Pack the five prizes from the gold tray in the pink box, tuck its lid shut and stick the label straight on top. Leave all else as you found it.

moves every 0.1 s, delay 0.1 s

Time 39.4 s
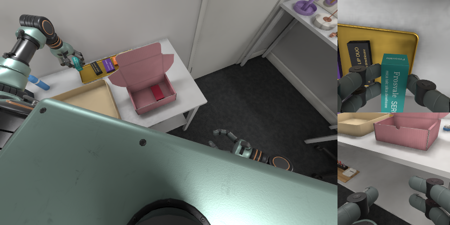C568 R554644276421535550554500584035t500474646i512525647m488525647e601595171 L374638378493599513413500451024t500521645i512480647m488480646e381578289 E517568

B478461503
B473453504
B470449505
B468445506
L498501497 B467441506
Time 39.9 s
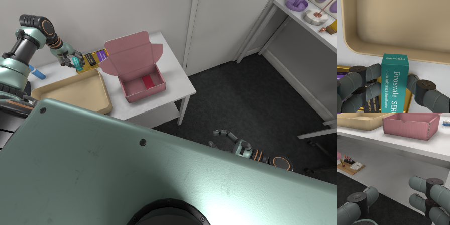C568 R554645276421535550554500584035t500474646i512525647m488525647e599595174 L373637378492599513413500451024t500521645i512480647m488480646e378578292 E517568

B467442505
B465442505
L500506504 B467445505
L498505505 B473452505
R498501503 L499505504 B478459504
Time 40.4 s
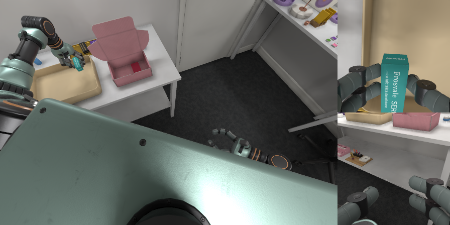C567 R552645280421534550554500584035t500474646i512525647m488525647e595598178 L371637382492599514413500451024t500521645i512480647m488480646e379581297 E517568

B482467503
B487476502
L498501500 B491485501
hold
hold
